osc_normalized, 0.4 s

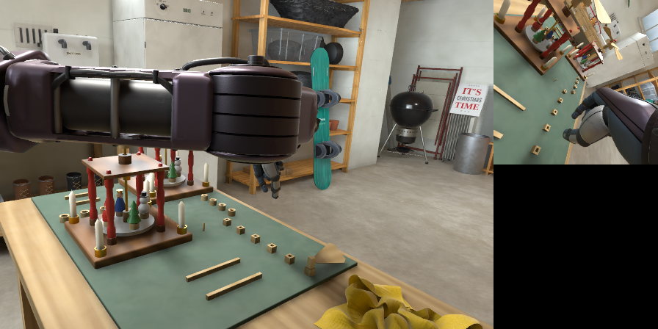R 475 -397 177, 22 -15 -96, 63 78 1, 12, tips 13 22 105, 13 56 106, 5 36 62, -8 33 55, -18 33 50. Base. Camera -209 -584 422, 91 32 -26, 34 -94 6

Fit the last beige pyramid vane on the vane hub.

[0.010, -0.427, -0.355, -0.021, -0.001, 0.150, 0.72, 0.000, 0.000, 0.000, 0.000, 0.000, 0.000, 0.000, 0.000, 0.000, 0.000, 0.000, 0.000, 0.000, 0.000, 0.000, 0.000, 0.000, 0.000]
